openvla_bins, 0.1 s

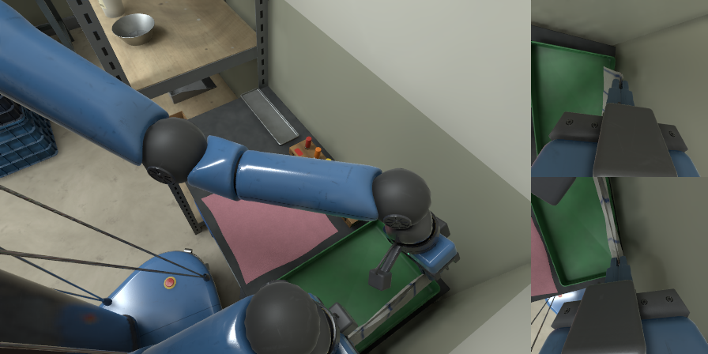R 117 257 469, 45 50 74, 48 56 -67, 4. L 288 160 529, 52 60 61, 43 44 -79, 4. Base. Camera 695, -1 -54 -84

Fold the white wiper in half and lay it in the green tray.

128 128 127 127 129 128 12 129 129 127 128 128 128 14 128 128 128
